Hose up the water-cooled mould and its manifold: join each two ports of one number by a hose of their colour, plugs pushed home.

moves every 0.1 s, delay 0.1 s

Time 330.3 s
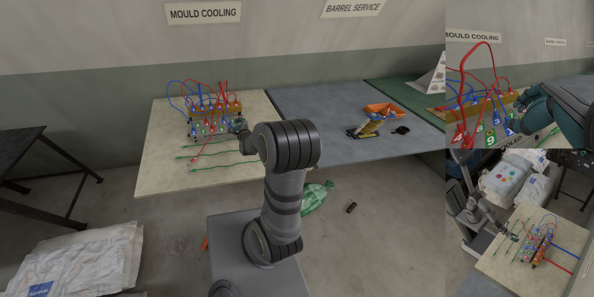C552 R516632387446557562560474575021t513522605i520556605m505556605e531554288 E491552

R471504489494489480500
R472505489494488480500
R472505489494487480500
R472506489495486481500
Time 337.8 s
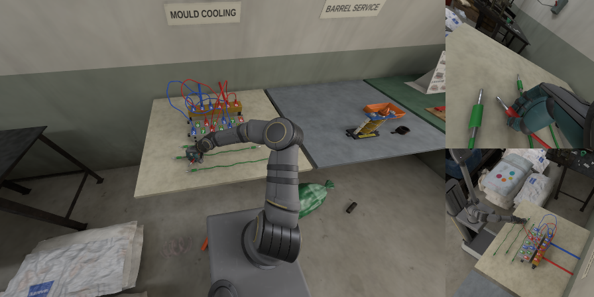C552 R463669360493600494412497547010t513524604i520548605m506547605e545579319 E491552

R499506501t502526490
R500500503
R501490505e510502500
R503475507e515497496
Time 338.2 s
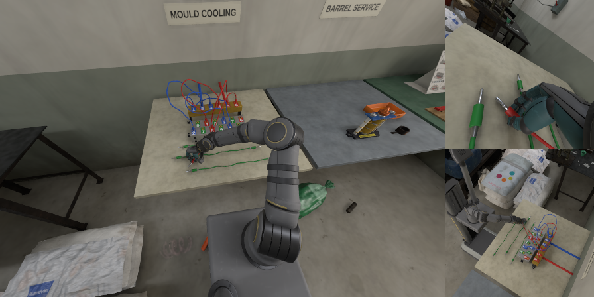C552 R463669359493600494412497547008t513526604i521547605m506546605e545579318 E491552

R505464508
R504470506
R502484504
hold
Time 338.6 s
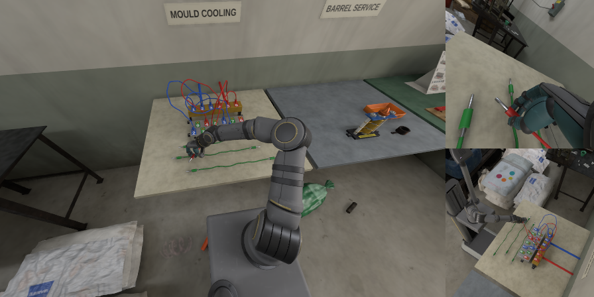C552 R464659361493600494412496547008t512526604i521547605m506547605e550578316 E491552

hold
hold
hold
hold
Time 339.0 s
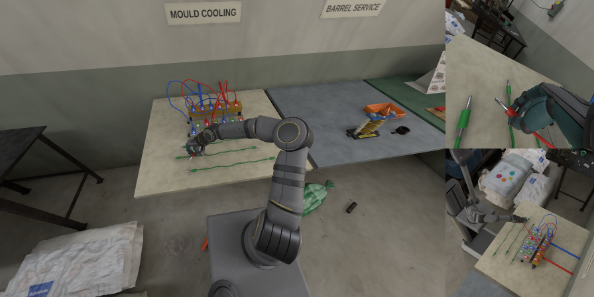C552 R465658361493600494412496547008t512526604i521547605m506547605e551577316 E491552

R505497500505496497500
R511494499510493495500t504525490m499489494
R516491498515490493500
R518491498517489492500
R519491498518488491500
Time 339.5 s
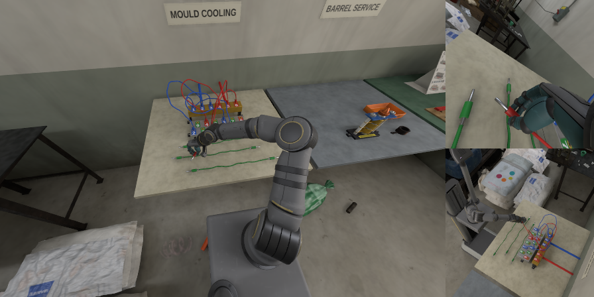C552 R468656361497600503409496541008t513526604i521547605m507547605e551574313 E491552

R520491498518488490500
R521490498518488490500
R522490498518489491500
R523490498518489491500
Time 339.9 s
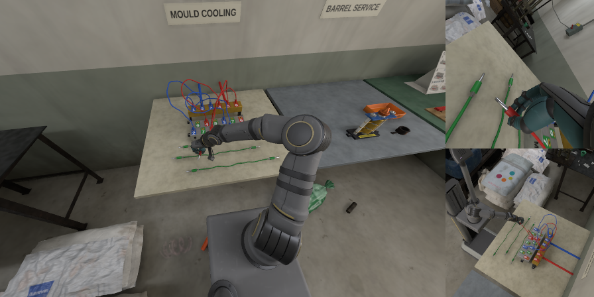C552 R475653361506597525404499527008t513526604i522547605m507547605e552566305 E491552

R524490498518489492500
R526488499519489492500
R528487500519489493500t505525490
R532486500520489494500
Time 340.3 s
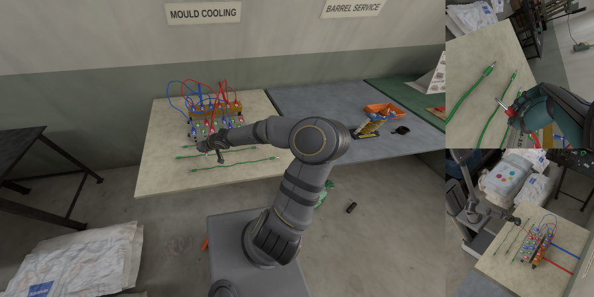C552 R484649361510588547401504514008t513526604i522547605m507547605e551558295 E491552

R536485501520490495500
R542483503521491496500
R546482505521493498500
R550482509522495500500
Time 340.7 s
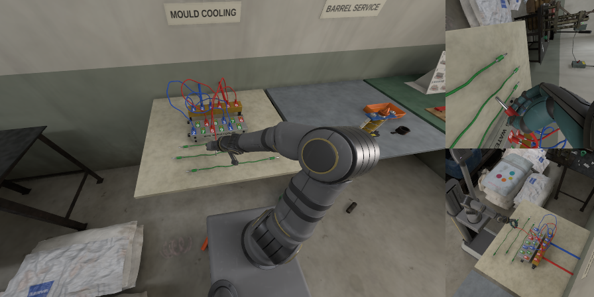C552 R495643362508573568400508503008t514526605i522547605m507547605e549552282 E491552

R553482512522498502500
R555481518523501503500
R555481523523503504500
R553484527523504503500
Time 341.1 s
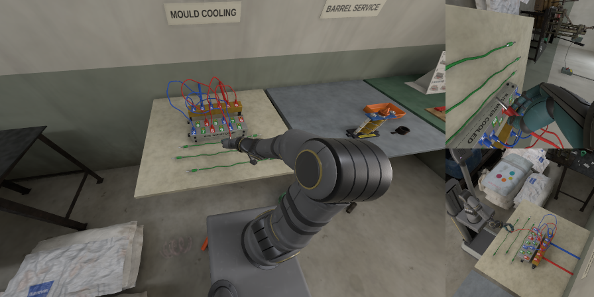C552 R513636366504553585400507501008t514526605i522547605m507547605e544550274 E491552

R551486529523505501500
R548490533522506500500
R544494538521506499500
R536506546517505498500
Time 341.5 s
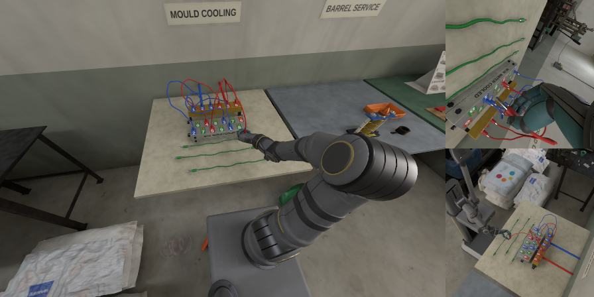C552 R531629375508528596400503507008t514526605i522547605m507547605e559554278 E491552

R525518552512504498500
R511526558e535548545
R499528561
R488523562
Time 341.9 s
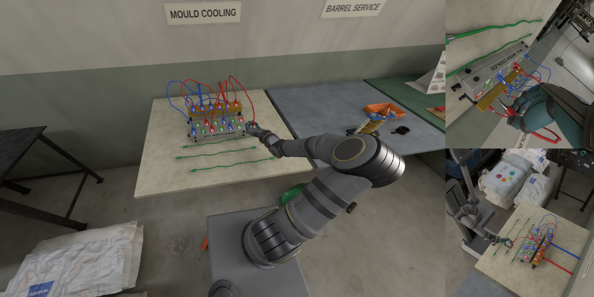C552 R542633392513511599401503513008t514526605i522547605m507547605e574567290 E491552

R480518563i496490496m497488494
R475513563500500500500
R473511561
R476509552i497488495m499490494e483535534
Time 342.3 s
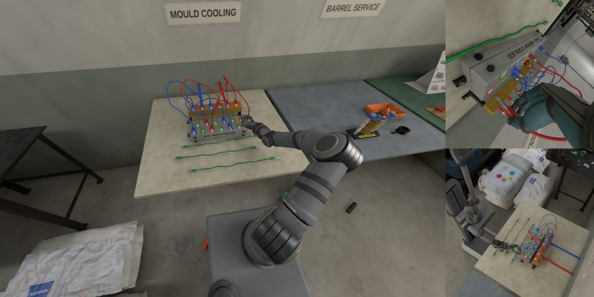C552 R537640413513511599401503513008t515526605i520548605m505546605e575582306 E491552

R481507541
R487504526
R493501514t502525490m501492496
hold
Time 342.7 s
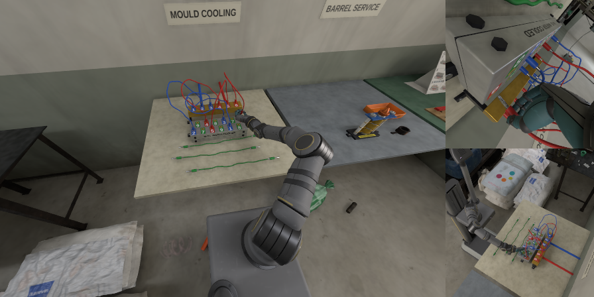C552 R531643429513511599401503513008t515526605i519548605m504545604e570593316 E491552

hold
Rt501525490m499491495
hold
hold
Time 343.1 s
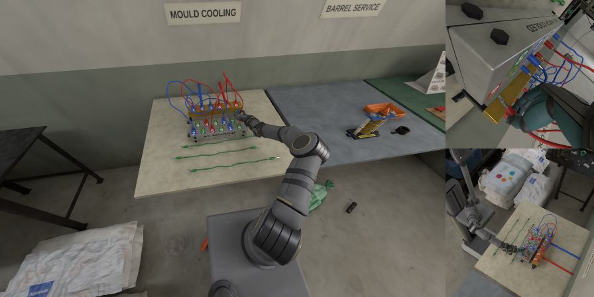C552 R530643430513511599401503513008t515526605i519548605m506546604e569593317 E491552

hold
R499500501499500497500t500525490
R499501500498500494500
R499501500498500492500
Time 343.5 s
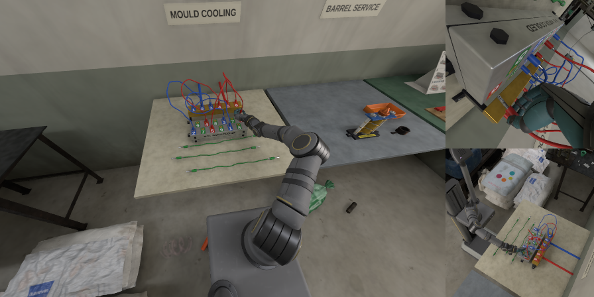C552 R530643430513511598401504513008t514526605i519548605m505546604e569593317 E491552

R500501500498500491500
R500501500498500491500
R499502500498500492500
R499503500499500494500
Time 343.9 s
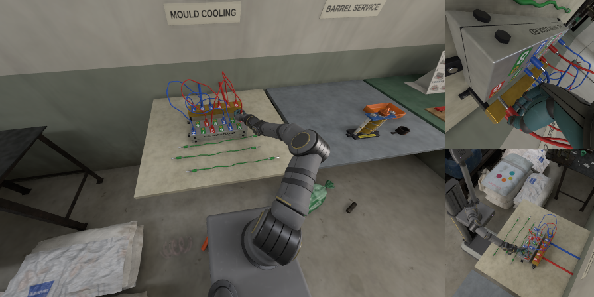C552 R530643429514512598402515513008t514526605i519548605m505546604e567591316 E491552

R499504501t500524490i499488495
R500505501
R499505501
R499506501
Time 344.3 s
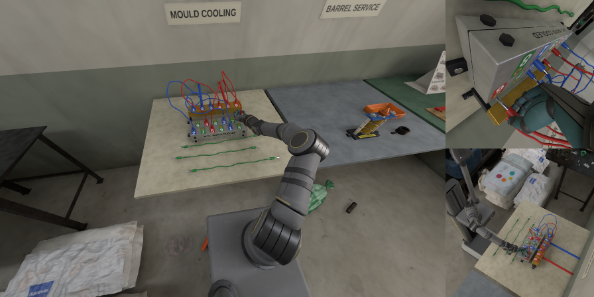C552 R530645429515512598403519513008t512527604i520548605m505547605e566590317 E491552

R499506501i497490496
hold
hold
hold
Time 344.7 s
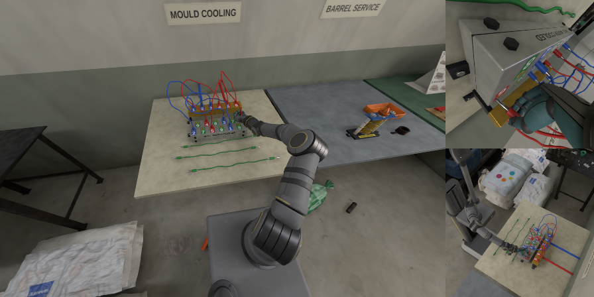C552 R530646430515512598403519513008t511527604i519548605m505548605e566591317 E491552

hold
R500503501
R500504501
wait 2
R500504501
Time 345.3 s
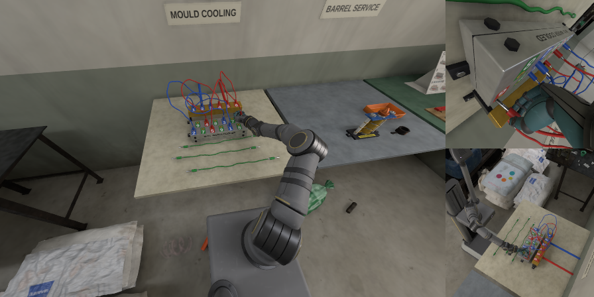C552 R530646430515511598403519513008t510527604i519548605m505548605e566591318 E491552

Rt505523491i499489496m500488494
hold
hold
hold
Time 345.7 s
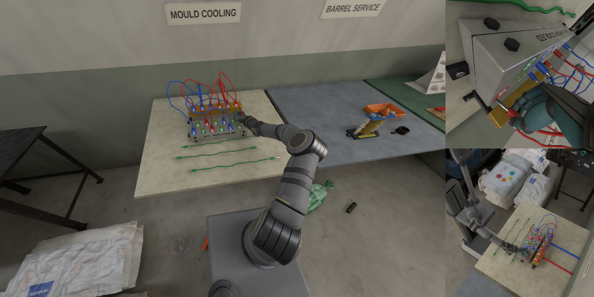C552 R530646430515511598403518513008t510527604i520547605m506548605e566591318 E491552

R501500500
R501496500t505524491i497490496m498487493
R501492501
R500490501
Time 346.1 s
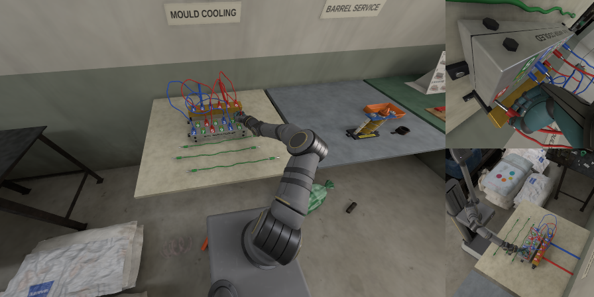C552 R530646429515512598403519513008t511527604i521547605m505548605e566591317 E491552

R499492501500498500500t505524490i498489495m502489494
R499496500499497500500m502491495
hold
Rt502524490m499489494
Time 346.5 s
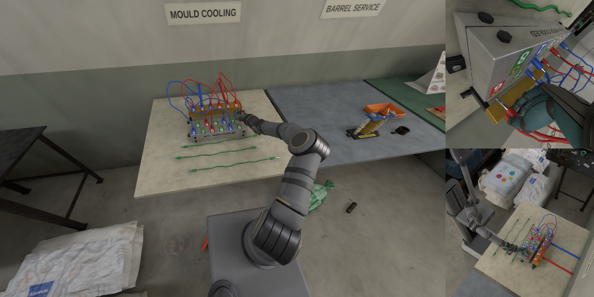C552 R530643429513512598402519511008t513526605i520548605m505547604e566589316 E491552

hold
hold
R499501501501500504500
R499501501501500508500
